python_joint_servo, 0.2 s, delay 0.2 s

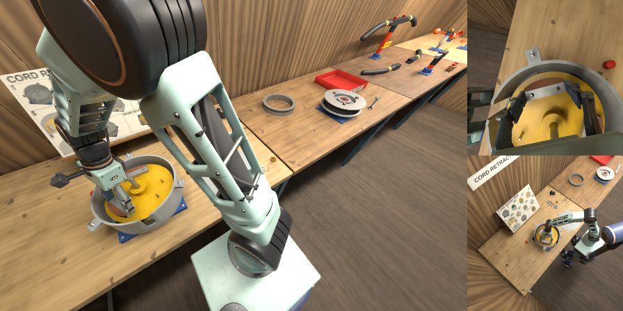R joints -28 20 7 111 17 49 -96, 363 310 955, -13 23 -96, 87 49 0, 90. Torso joints 330. Base. Camera -15 95 1461, 54 -34 -77, -52 -85 0
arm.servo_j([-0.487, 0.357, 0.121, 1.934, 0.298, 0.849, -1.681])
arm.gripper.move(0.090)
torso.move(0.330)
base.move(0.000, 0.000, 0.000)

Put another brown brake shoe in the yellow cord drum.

arm.servo_j([-0.486, 0.359, 0.121, 1.935, 0.299, 0.847, -1.683])
arm.gripper.move(0.103)
